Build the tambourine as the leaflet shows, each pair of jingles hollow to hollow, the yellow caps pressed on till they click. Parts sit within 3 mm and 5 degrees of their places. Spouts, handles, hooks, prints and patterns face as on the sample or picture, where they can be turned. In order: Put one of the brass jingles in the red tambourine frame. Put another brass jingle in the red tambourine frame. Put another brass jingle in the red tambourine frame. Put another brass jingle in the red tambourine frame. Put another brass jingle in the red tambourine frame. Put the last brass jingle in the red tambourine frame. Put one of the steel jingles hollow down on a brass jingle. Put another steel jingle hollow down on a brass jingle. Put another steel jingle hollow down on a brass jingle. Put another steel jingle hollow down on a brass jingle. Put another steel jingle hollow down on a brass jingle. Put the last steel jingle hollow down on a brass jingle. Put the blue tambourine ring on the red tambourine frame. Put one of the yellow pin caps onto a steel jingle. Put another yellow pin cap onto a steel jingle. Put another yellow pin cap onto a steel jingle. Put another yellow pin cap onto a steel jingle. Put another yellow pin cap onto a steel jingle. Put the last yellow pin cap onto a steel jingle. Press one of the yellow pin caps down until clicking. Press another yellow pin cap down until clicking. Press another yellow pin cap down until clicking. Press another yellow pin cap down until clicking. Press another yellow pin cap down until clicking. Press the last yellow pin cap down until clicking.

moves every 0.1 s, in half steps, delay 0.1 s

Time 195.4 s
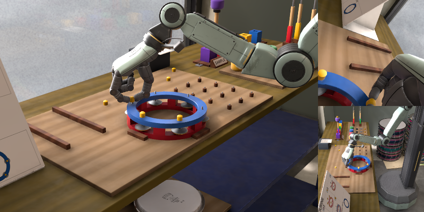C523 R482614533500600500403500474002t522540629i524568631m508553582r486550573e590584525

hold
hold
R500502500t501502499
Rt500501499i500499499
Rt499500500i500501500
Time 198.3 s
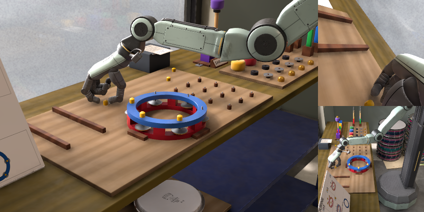C523 R461627558500600500400500509010t522536628i524577630m508552589r486549580e573570534

Rt500502500i500495500
hold
Rt500502500i500496500
Rt500502500i501496500
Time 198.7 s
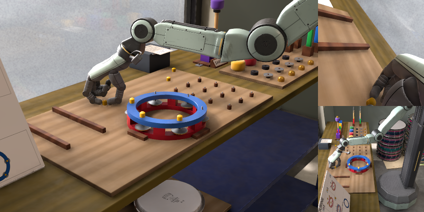C523 R461628558500600500400500509005t523538628i524571630m508552589r486549580e573570534

Rt500503500i501496500
Rt500499500i499500500
Rt500502499i500499499m500500497r500500498
Rt500502498i500498499m500500496r500500496
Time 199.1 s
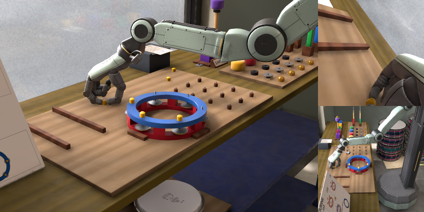C523 R461628558500600500400500509003t522539629i524570630m508552589r486549580e573570534

R502494500t500504498i500497499
R506482499t500503499m500500496r500500496
R524468495m500500496r500500497
R545460493i501497499m500500496r500500497
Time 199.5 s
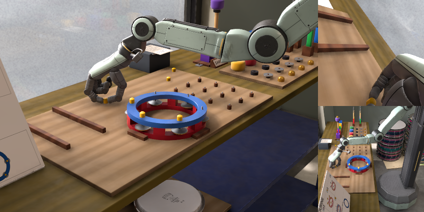C523 R462625558500600500400500509002t522540628i524569630m508553584r487549575e574571533

R563462489t501503499m500500496r500501497
R571464488m500500496r500501497
R577464487
R583462487m500501498r500501498
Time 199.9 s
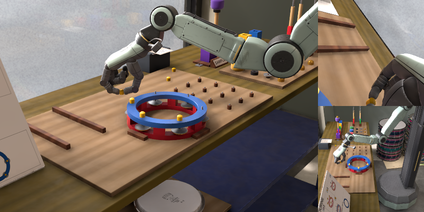C523 R476617555499600501400499509002t523540628i525569630m508553579r486550571e584580531

R587466486
R585474487
R569492488
R544510493
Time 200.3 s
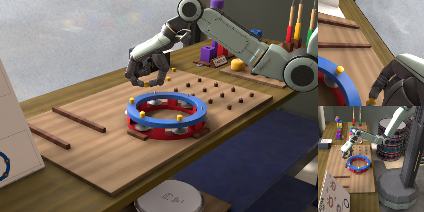C523 R494610552499600501400499509003t523540628i525569630m508554577r486550569e598588527

R520514498
R506508499
hold
hold
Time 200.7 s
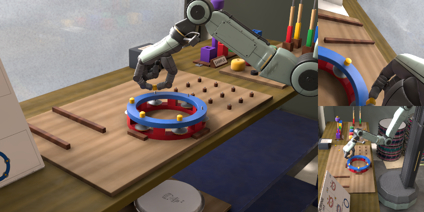C523 R498612551500600500400500509003t523540628i525569630m508554577r486550569e603591526

R502504502
R502508502
R502512502
R500510500
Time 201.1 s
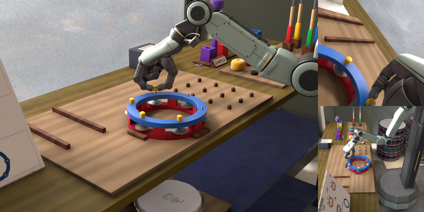C523 R499614552500600500400500509003t523540628i525569630m508554577r486550569e603591526

R500506500
hold
hold
hold
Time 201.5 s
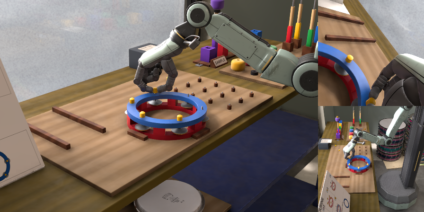C523 R499615552500600500400500509003t523540628i525569630m508554577r486550569e603591526

R500502500t500502500i500498500
Rt499500500i500499500
Rt500499500i500501500
hold
Rt500499499i500502499
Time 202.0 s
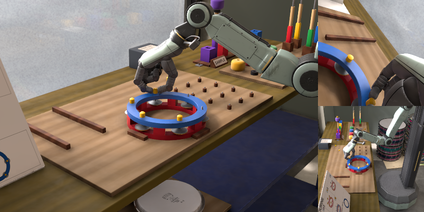C523 R499615552500600500400500509004t522539628i525569631m508554577r486550569e604591526

Rt500499500
Rt500494501i499505500m500500501r500500501
R500498502t500493501i499508500m500499506r500499505
R503486510t500496500m500500507r500499507
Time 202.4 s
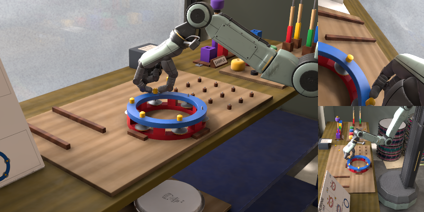C523 R499615552500600500400500509008t522537628i525572630m508554578r486550569e604591526

R505476524m500500507r500499507
R510486555500506500500t500501500i499502501m500500506r500499505
R515502585500512500500m500499505r500499503
R517512599500514500500
